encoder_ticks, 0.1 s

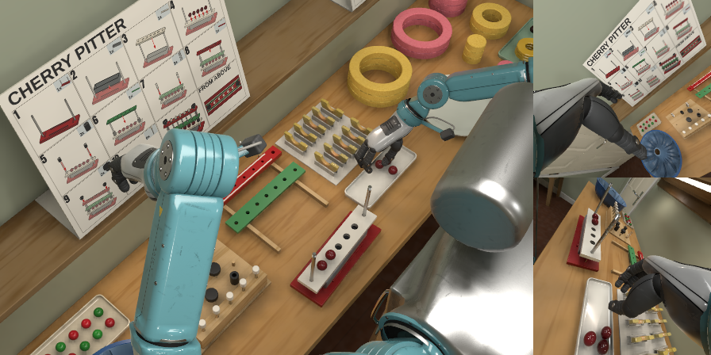R joints 39 73 -65 103 102 -35 -51, 388 -301 91, 3 6 -100, 48 87 6, 28, tips 15 25 124, 24 68 125, 6 68 126. L joints 125 54 -61 99 91 -115 44, 389 299 617, 0 0 -100, -100 0 0, 96, tips 15 12 123, 21 -106 124, 4 -106 125. Torso joints 439. Base. Camera -44 588 1383, 38 -44 -82, -76 -65 0
2492,2874,1306,3225,3207,1645,1463,28,15,25,124,24,68,125,6,68,126,3468,2662,1352,3171,3084,739,2552,96,15,12,123,21,-106,124,4,-106,125,439,0,0,2048

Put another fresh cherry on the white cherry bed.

2461,2858,1341,3111,3358,1537,1188,29,15,25,124,24,69,125,6,68,126,3468,2662,1352,3170,3084,739,2552,96,15,12,123,21,-106,124,4,-106,125,439,0,0,2048
